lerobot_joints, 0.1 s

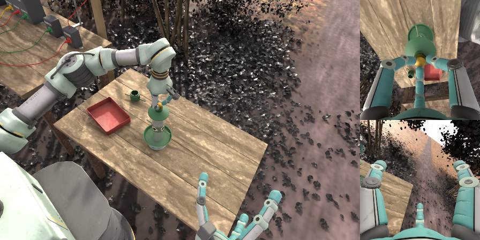R joints 37 79 25 135 -124 81 -77, 410 -365 1238, 96 26 -7, 26 -97 -1, 142, tips 0 -82 147, 71 41 147, -71 41 147. L joints 109 10 -87 56 -126 132 -154, 589 69 1030, 1 0 -100, -89 -45 -1, 21, tips 0 23 146, 15 -9 143, -12 -8 141. Torso joints 242. Base. Camera 202 -333 1661, 49 36 -79, 70 -71 11
{"right_j1.pos": 37.1, "right_j2.pos": 79.1, "right_j3.pos": 24.7, "right_j4.pos": 134.8, "right_j5.pos": -124.1, "right_j6.pos": 81.4, "right_j7.pos": -76.8, "right_grip.pos": 100, "right_thumb_x.pos": 0.0, "right_thumb_y.pos": -81.8, "right_thumb_z.pos": 146.7, "right_index_x.pos": 70.7, "right_index_y.pos": 40.8, "right_index_z.pos": 146.7, "right_middle_x.pos": -70.7, "right_middle_y.pos": 40.8, "right_middle_z.pos": 146.7, "left_j1.pos": 109.0, "left_j2.pos": 9.9, "left_j3.pos": -87.3, "left_j4.pos": 55.7, "left_j5.pos": -126.3, "left_j6.pos": 132.3, "left_j7.pos": -153.7, "left_grip.pos": 15, "left_thumb_x.pos": 0.0, "left_thumb_y.pos": 23.0, "left_thumb_z.pos": 145.8, "left_index_x.pos": 15.1, "left_index_y.pos": -8.8, "left_index_z.pos": 143.4, "left_middle_x.pos": -12.5, "left_middle_y.pos": -8.0, "left_middle_z.pos": 141.4, "t1.pos": 242.2, "forward.pos": 0.0, "left.pos": 0.0, "turn_left.pos": 0.0}

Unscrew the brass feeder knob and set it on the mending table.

{"right_j1.pos": 37.2, "right_j2.pos": 79.4, "right_j3.pos": 23.9, "right_j4.pos": 134.5, "right_j5.pos": -124.1, "right_j6.pos": 80.8, "right_j7.pos": -76.6, "right_grip.pos": 100, "right_thumb_x.pos": 0.0, "right_thumb_y.pos": -81.8, "right_thumb_z.pos": 146.7, "right_index_x.pos": 70.7, "right_index_y.pos": 40.8, "right_index_z.pos": 146.8, "right_middle_x.pos": -70.7, "right_middle_y.pos": 40.8, "right_middle_z.pos": 146.8, "left_j1.pos": 107.7, "left_j2.pos": 9.9, "left_j3.pos": -87.2, "left_j4.pos": 55.9, "left_j5.pos": -126.4, "left_j6.pos": 131.5, "left_j7.pos": -153.3, "left_grip.pos": 31, "left_thumb_x.pos": 0.0, "left_thumb_y.pos": 26.7, "left_thumb_z.pos": 146.2, "left_index_x.pos": 27.1, "left_index_y.pos": -15.8, "left_index_z.pos": 147.4, "left_middle_x.pos": -28.5, "left_middle_y.pos": -17.0, "left_middle_z.pos": 148.4, "t1.pos": 241.7, "forward.pos": 0.0, "left.pos": -0.1, "turn_left.pos": 0.0}
